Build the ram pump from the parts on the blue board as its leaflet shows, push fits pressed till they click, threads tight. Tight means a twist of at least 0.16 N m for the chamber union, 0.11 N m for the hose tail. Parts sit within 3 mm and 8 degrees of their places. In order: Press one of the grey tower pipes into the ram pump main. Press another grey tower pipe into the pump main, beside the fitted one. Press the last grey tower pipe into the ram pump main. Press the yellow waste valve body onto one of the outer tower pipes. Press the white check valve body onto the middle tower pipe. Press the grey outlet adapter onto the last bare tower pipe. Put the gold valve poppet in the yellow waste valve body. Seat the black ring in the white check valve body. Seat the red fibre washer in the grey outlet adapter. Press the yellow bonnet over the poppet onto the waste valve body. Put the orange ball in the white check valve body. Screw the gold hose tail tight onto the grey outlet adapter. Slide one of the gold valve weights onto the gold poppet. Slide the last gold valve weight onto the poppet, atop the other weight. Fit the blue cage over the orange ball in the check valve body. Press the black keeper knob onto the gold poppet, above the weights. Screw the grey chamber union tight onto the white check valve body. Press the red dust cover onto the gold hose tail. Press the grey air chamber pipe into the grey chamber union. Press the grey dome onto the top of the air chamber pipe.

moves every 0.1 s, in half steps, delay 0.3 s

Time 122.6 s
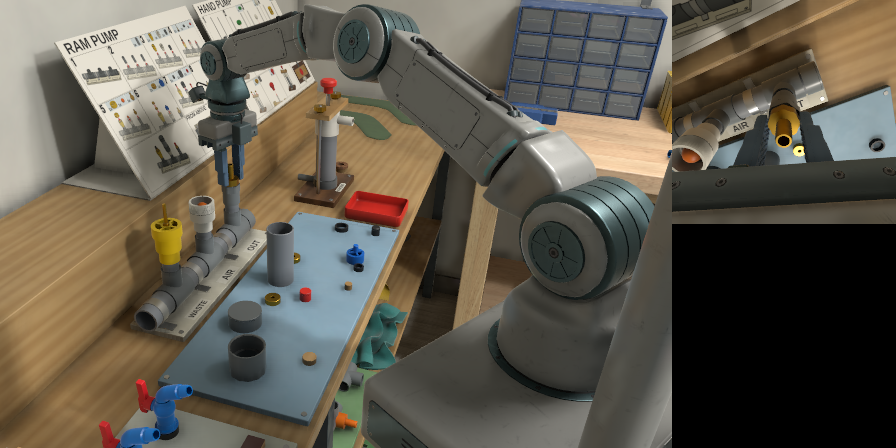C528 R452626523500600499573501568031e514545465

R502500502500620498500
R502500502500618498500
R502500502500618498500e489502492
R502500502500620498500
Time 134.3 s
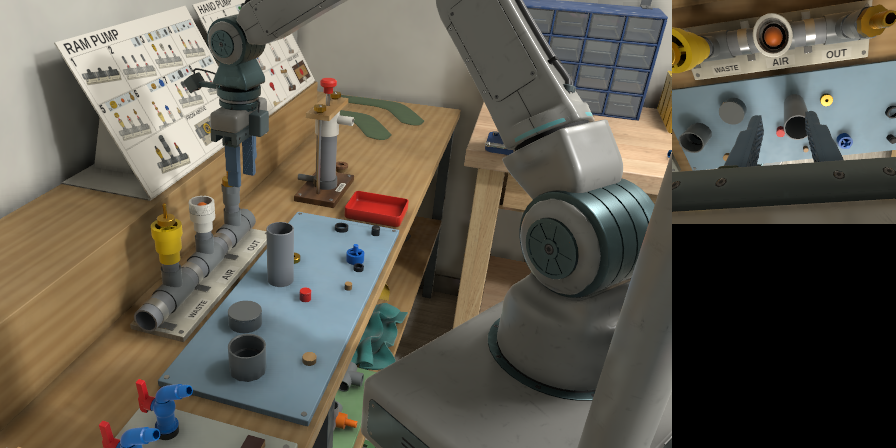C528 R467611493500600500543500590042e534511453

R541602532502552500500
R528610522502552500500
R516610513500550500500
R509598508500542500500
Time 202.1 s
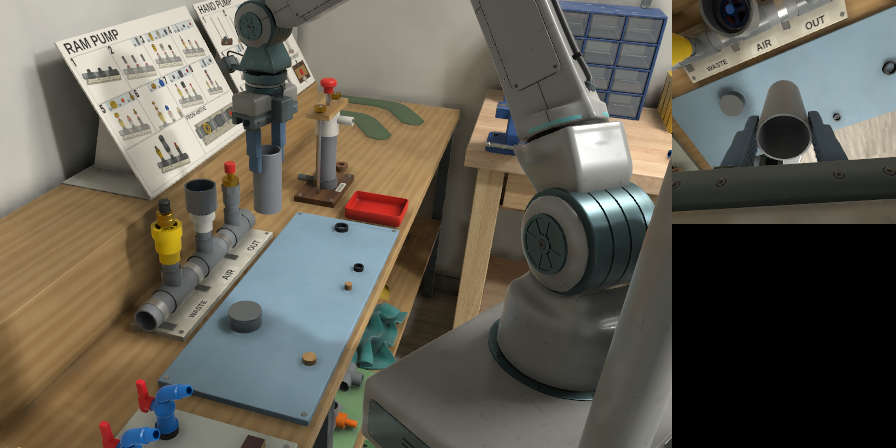C528 R470598491500600500554500584048e541506451

R407488517500494500500
R428498513500496500500
R451508509
R477508506
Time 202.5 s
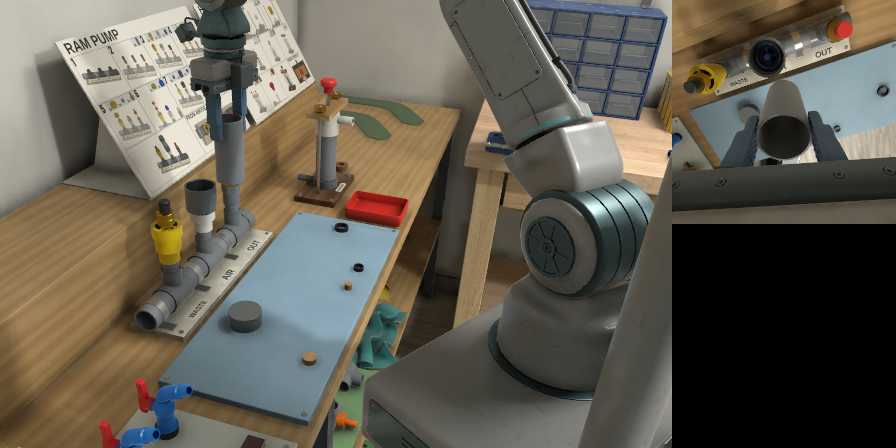C528 R452590494500600499551500586048e527517454

hold
hold
hold
hold
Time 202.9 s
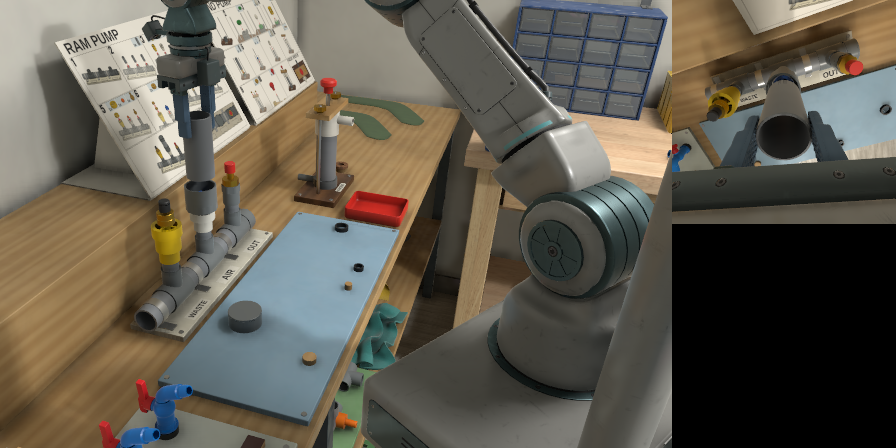C528 R443591495501600499549500587048e521523455

R498516500
R498530500
R498536502
R500530502
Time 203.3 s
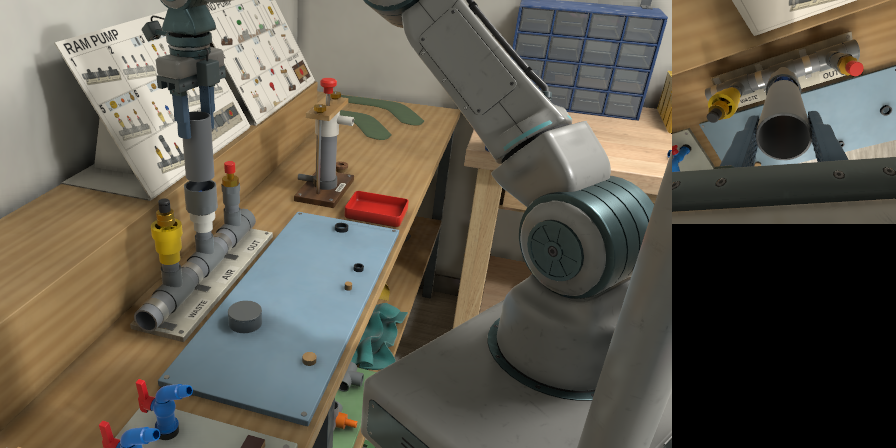C528 R443592495500600500549500587048e521523455

R500528500
R500528500
R500528500
R500528500
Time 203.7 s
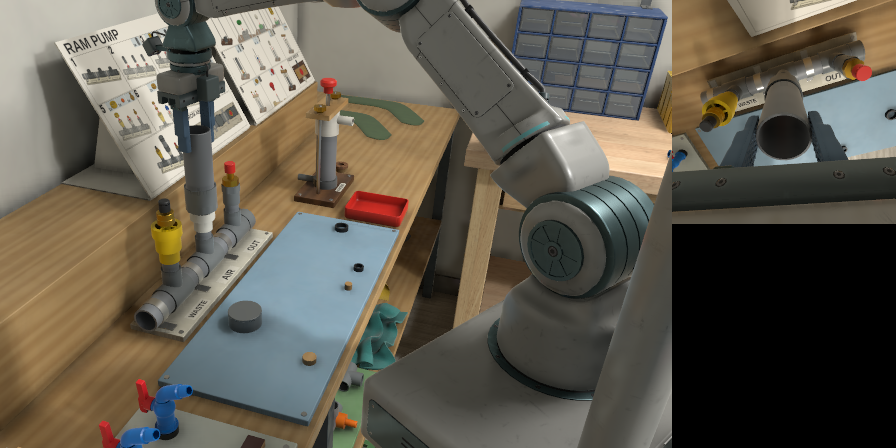C528 R443599495500600499550500587048e520524456

R500530500
R500540500
R500540502
hold
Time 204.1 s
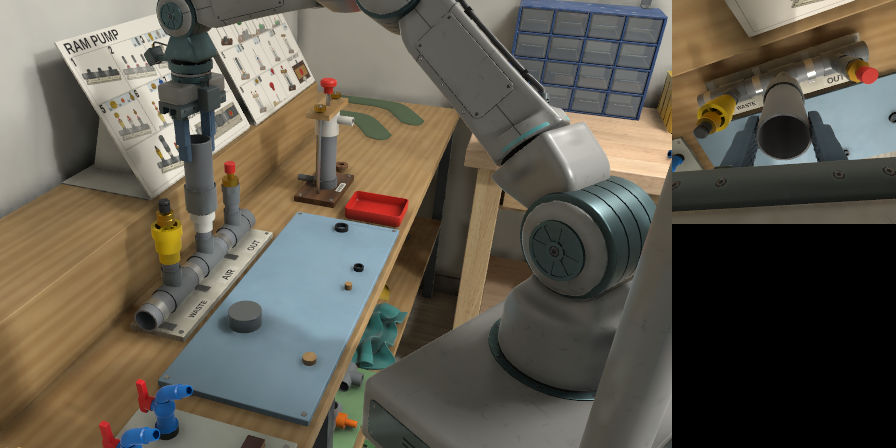C528 R443602495500600500550500587048e520525457

R500540500
hold
hold
R500522500
R500506500
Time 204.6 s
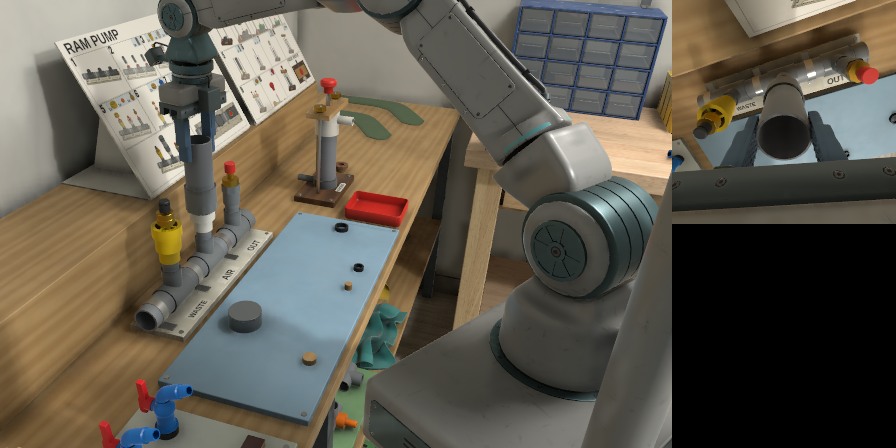C528 R443602495499600500550500587048e520525457

R500498500
R502494500
R500492500
Re503502505
hold
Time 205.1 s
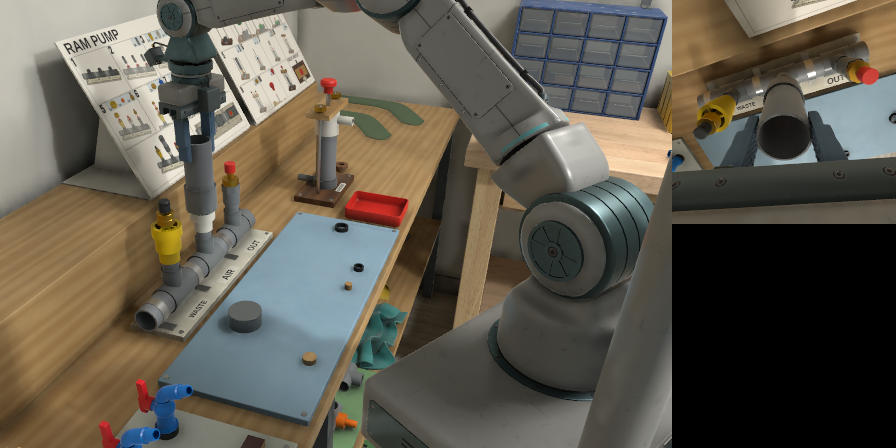C528 R443602495500600500550500587048e520525457

hold
hold
R500492500500498500515
R500488500
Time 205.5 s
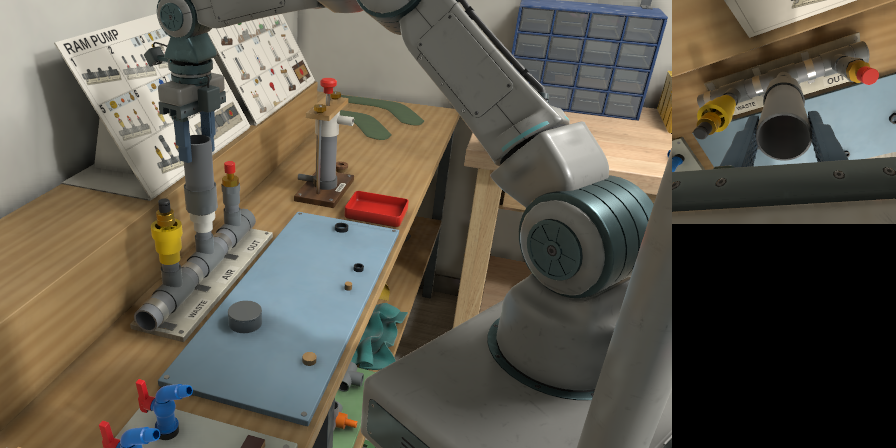C528 R443602495500600500550500587048e521525457

R502470498
R505454493
R515434476
R527432454500502498503
R539476434
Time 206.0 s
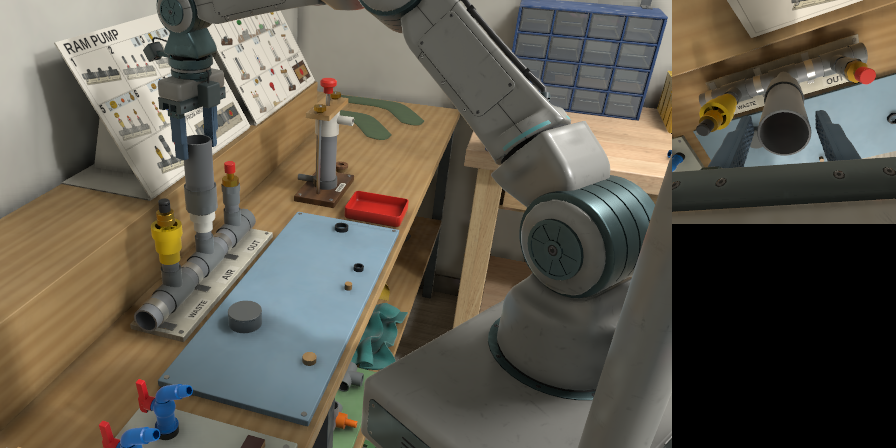C528 R443598495500600500549500587063e522523456

R545532423498500500503
R547572423
R544580427500500500503
R542582429
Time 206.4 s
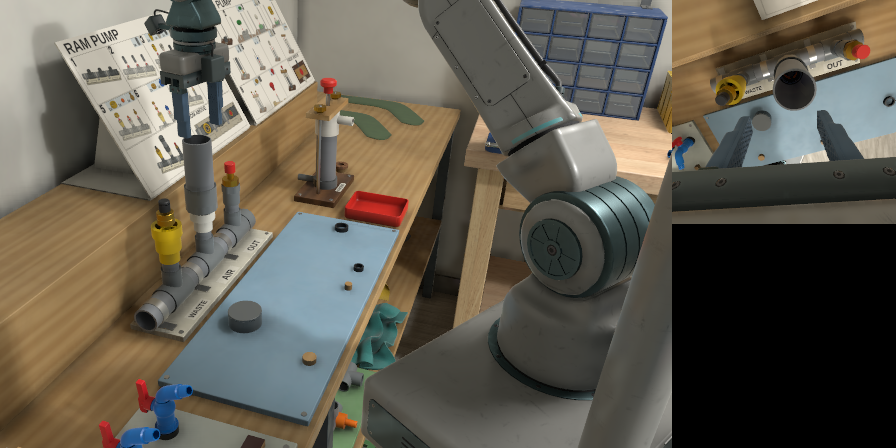C528 R449589485500600500550500587069e529511450

R542584431e512488490
R539590436
R535596444
R529602453
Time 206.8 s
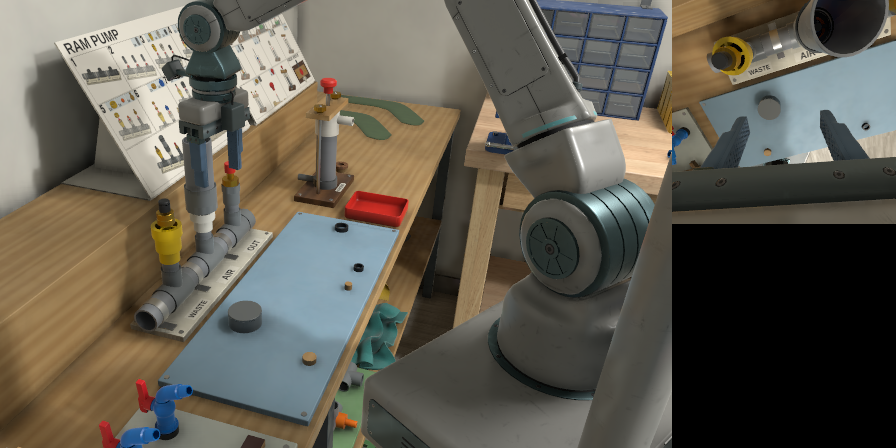C528 R458605470500600500549500587072e533506446

R522608461
R517610475
R511606484
R506586491
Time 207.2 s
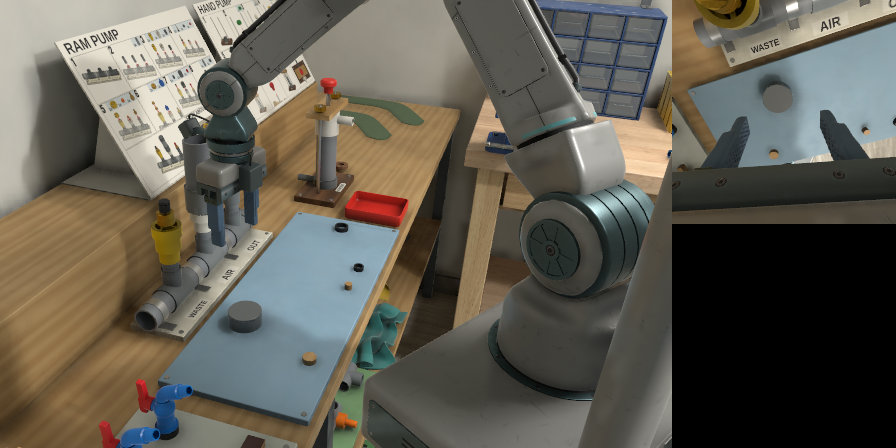C528 R465625460500600500549500587072e529509447

R503562496
R500532500
hold
R500500500
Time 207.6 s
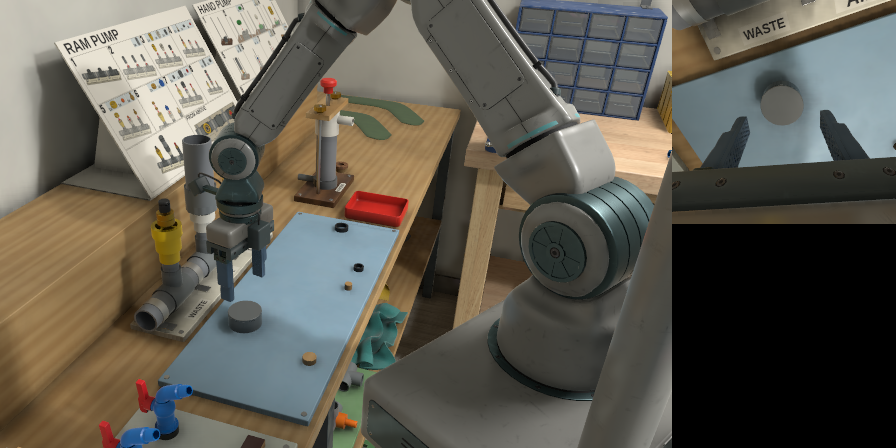C528 R467645457500600500550500587072e521518450

hold
hold
R502516498
R502532498
R500544498
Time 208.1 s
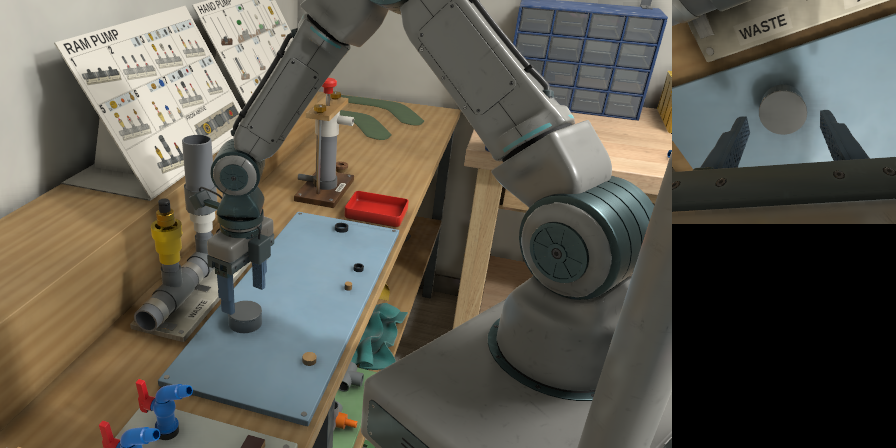C528 R467648456500600500549500587072e520518450

R498542500
R500536498
R500526500
R502514500
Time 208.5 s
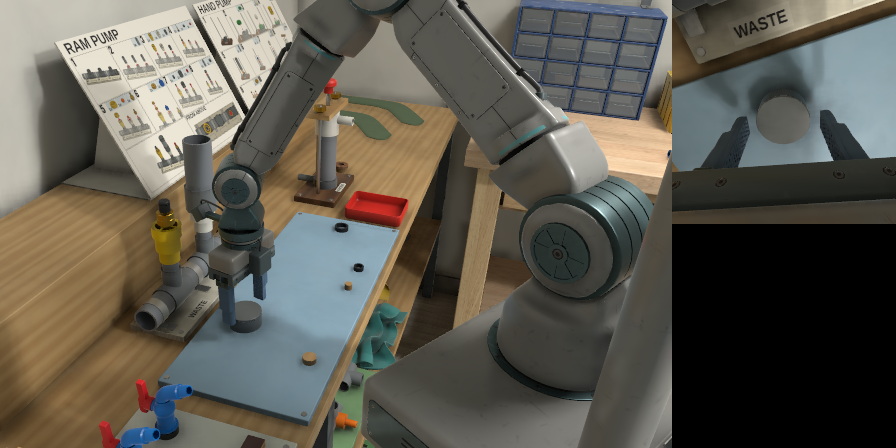C528 R467655456500600500549500587072e516523451

hold
hold
R500500500500500500460
R498500500500500500460
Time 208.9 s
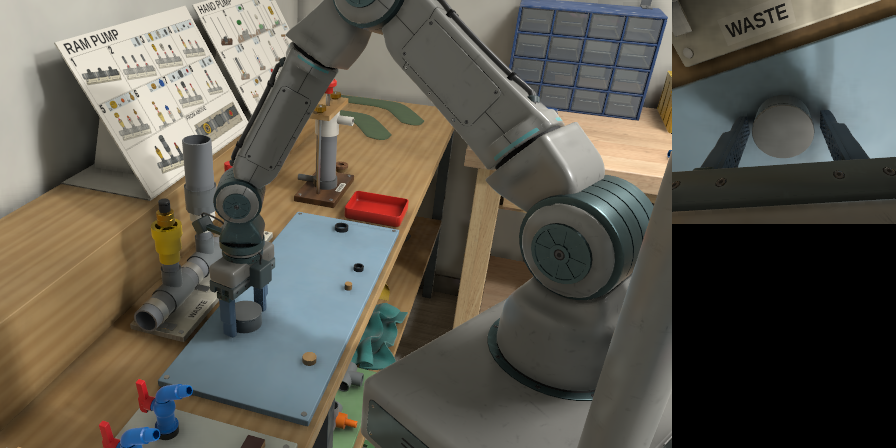C528 R467659456500600500550500587072e514525451

R500500500500500500460
R500500500500500500490
R500500500500500500490
R500500500500500500490
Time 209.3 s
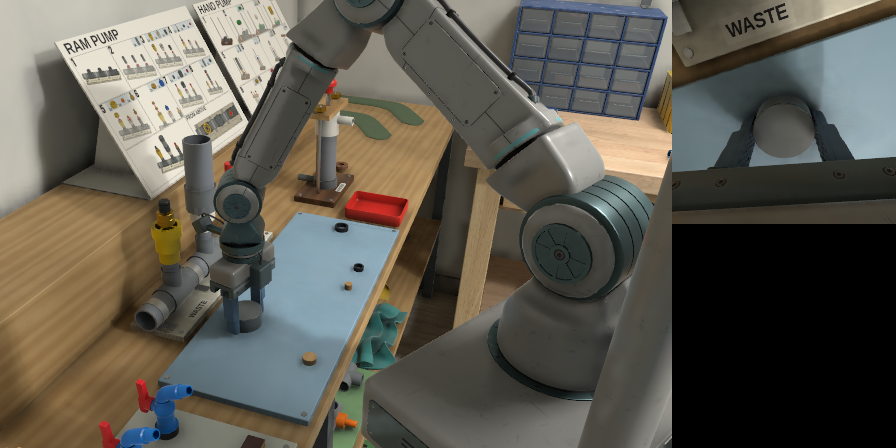C528 R467659456500600500550500587055e514525451

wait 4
R500478500e517488505
R500452500e530472502
R500422502e542454494
R499406504498498500500e547446487
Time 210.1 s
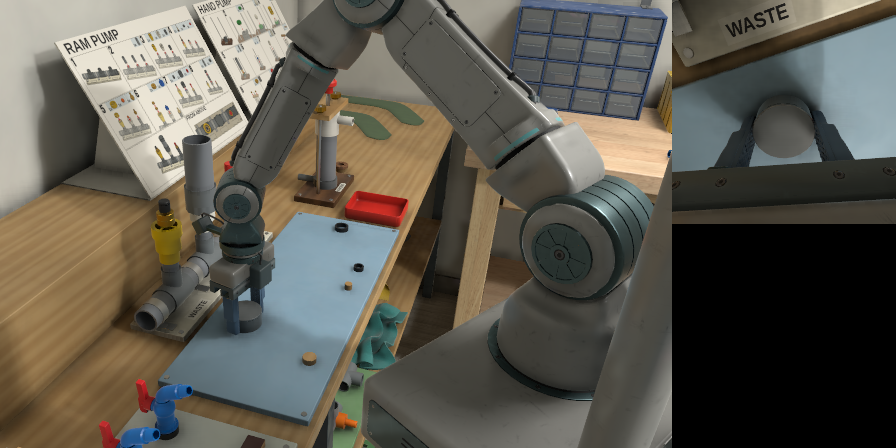C528 R467658456500600500549500587055e515525452

R497394506e552444483
R497392507500496500500e552448481
R494392511
R489392516500498500500
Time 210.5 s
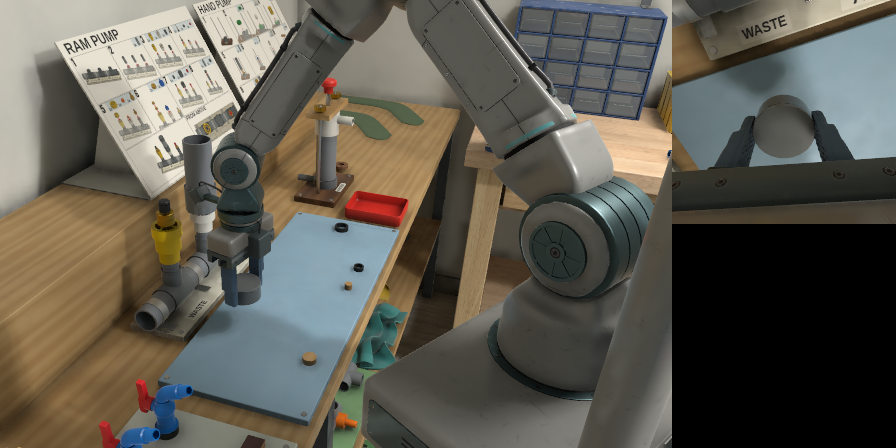C528 R467640457500600499549500587055e524514449

R485394524498498500500
R483396527498496500500
R479402537
R473406546500498500500
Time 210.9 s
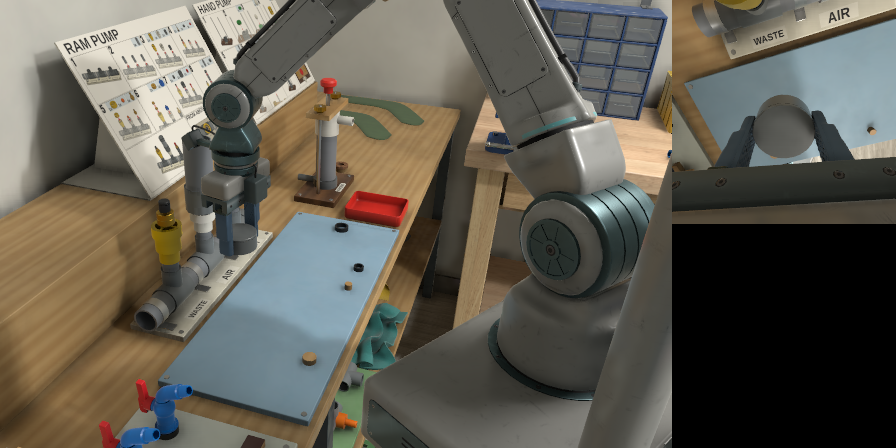C528 R465618460500600500547500588055e534505445

R464418558500498500500
R459430567500496500500
R454446579
R449456586
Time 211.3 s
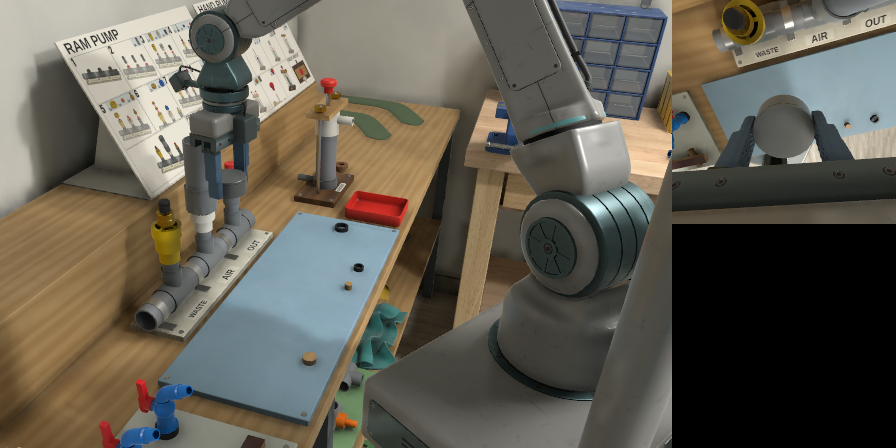C528 R459598469500600499545501589055e536504444

R449464586502498500500
R452472582502496500500
R461486564
R473498546
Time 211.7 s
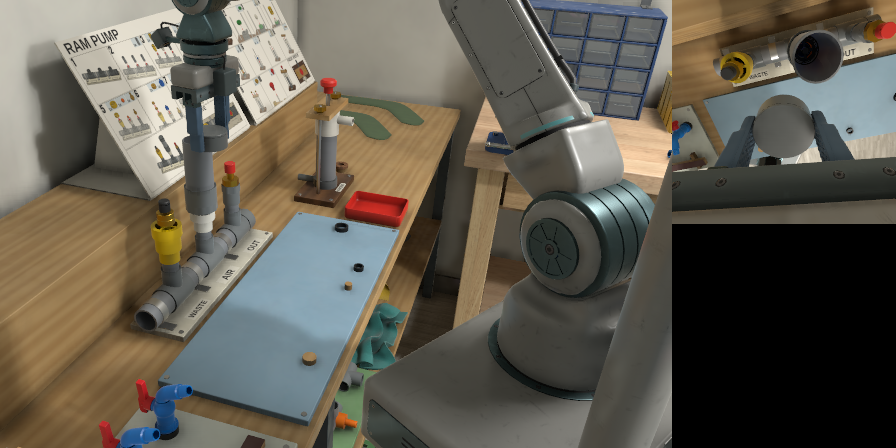C528 R449589485500600499543501590055e529513451

R485502524
hold
R500500500500500500500
hold
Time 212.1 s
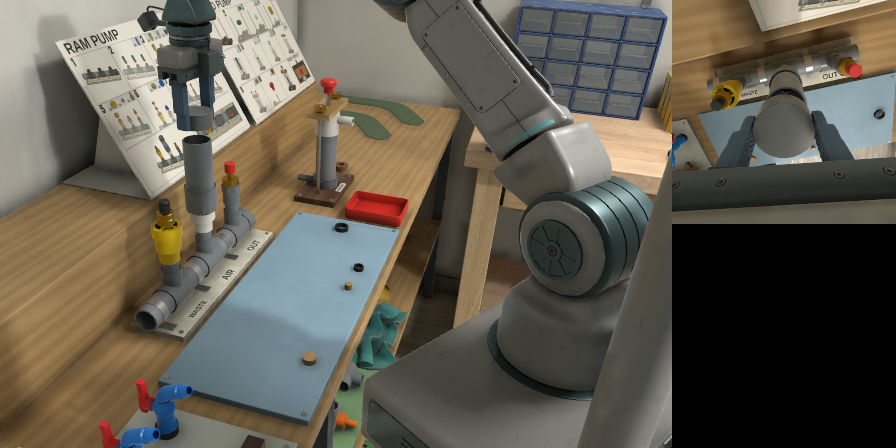C528 R443587495500600499542501591055e521522455

hold
R502516500e504504509
R504534499e506506511
R504542501e504508511
R502536500
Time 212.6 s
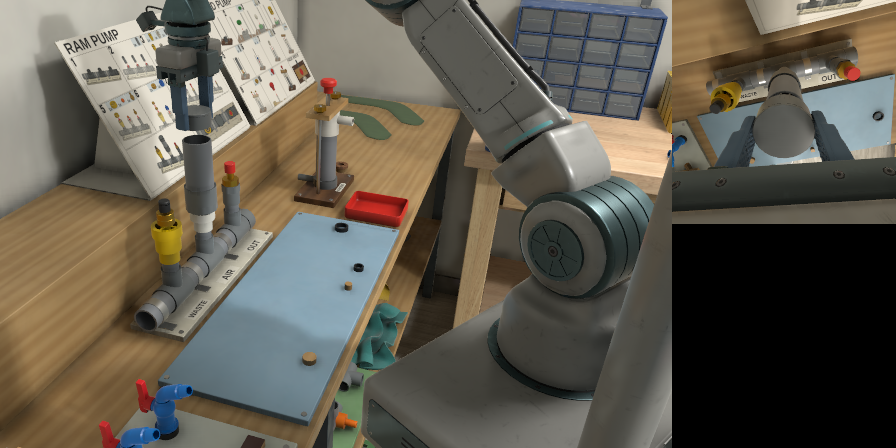C528 R443588495500600499542500591055e521522455

R500530500
R500530500
R500530500
R502530498
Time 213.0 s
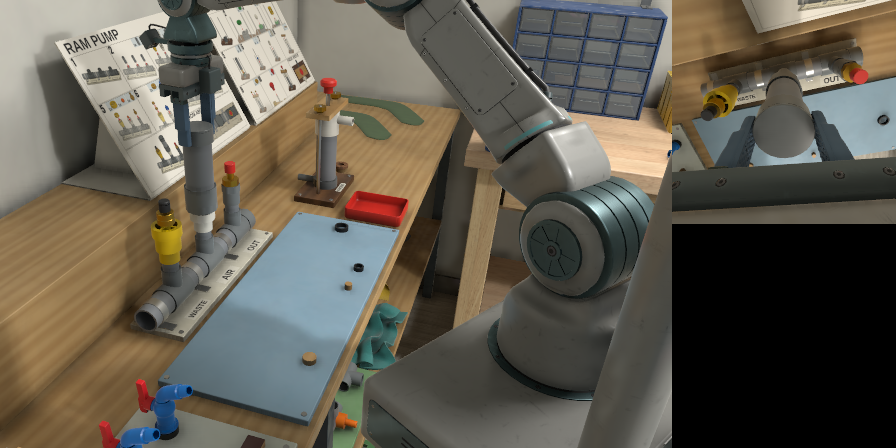C528 R443596495500600500542501591055e522524457

R502528500
R500538500
R502540500
hold
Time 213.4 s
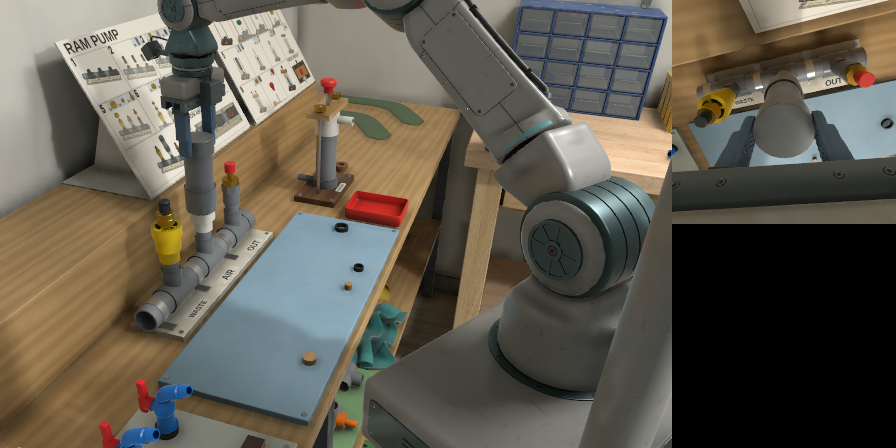C528 R443599495499600500542500591055e522524457

hold
R502522498
R502506498
R502498498
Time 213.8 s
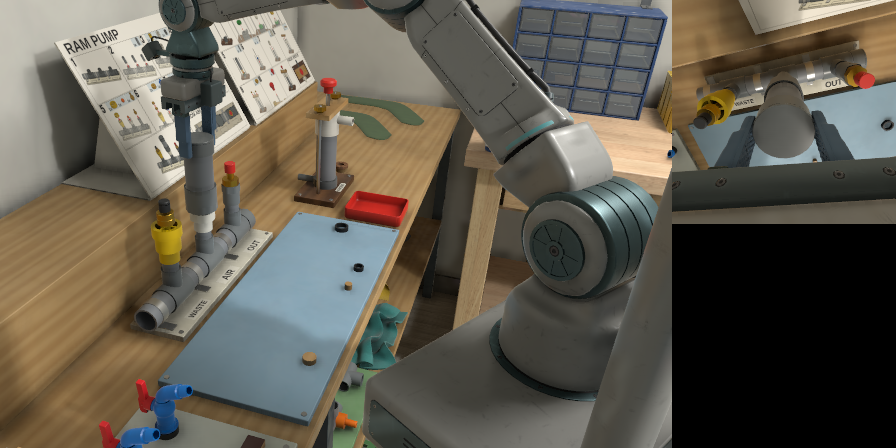C528 R443599495498600500542500591055e522524457

R502494498
R502492498
hold
hold
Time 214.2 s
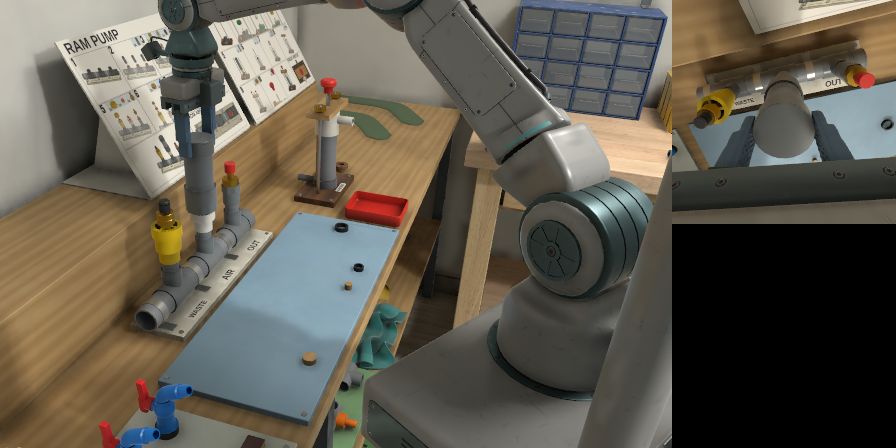C528 R443599495499600500542500591055e522524457

R502492498500500498515
hold
hold
R500502500498500500500
R500492500
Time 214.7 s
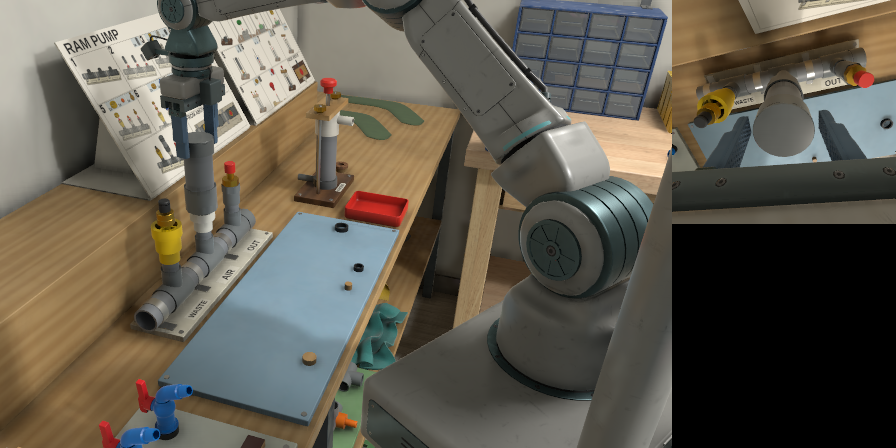C528 R443598495500600500542500591070e522524457

R502470500
R502444498
R507426497
R524426490500500500507
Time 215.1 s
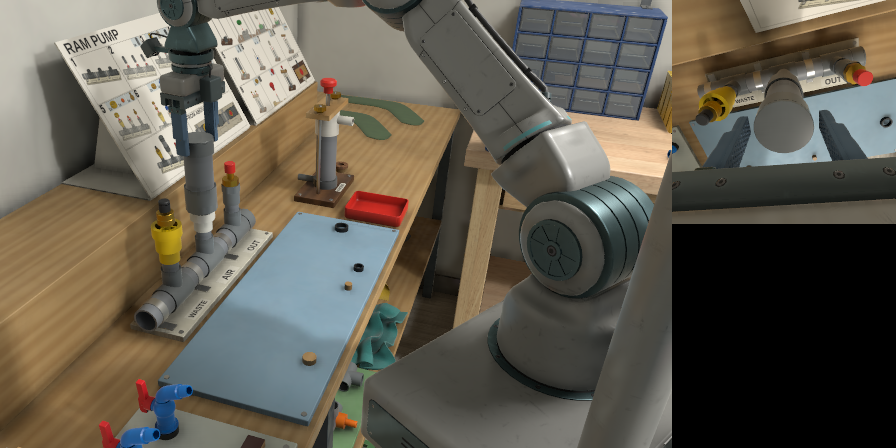C528 R443597495500600499542501591070e522524457

R552438483
R578460474500500500505e575432480
R593482471
R598496468500500498506
